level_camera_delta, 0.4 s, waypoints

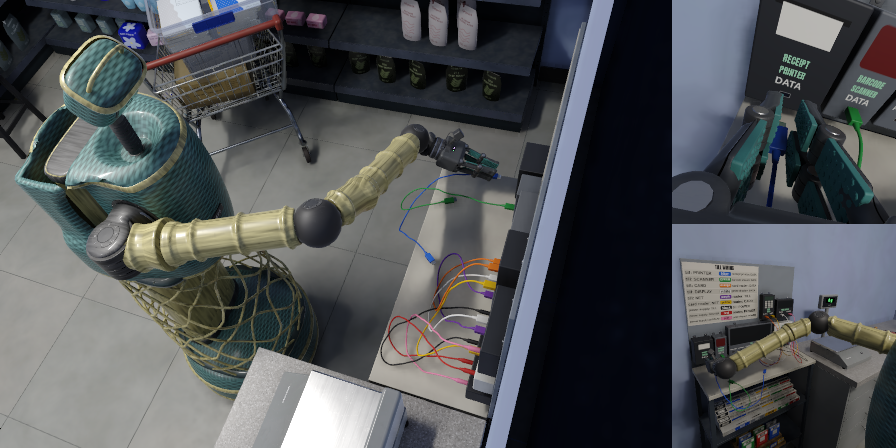R 225 1408 1059, 88 32 -34, -36 -1 -93, 15. Base. Camera 1503, -13 83 54, 99 15 0

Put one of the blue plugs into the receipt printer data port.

R542498483500498500485 B500500500
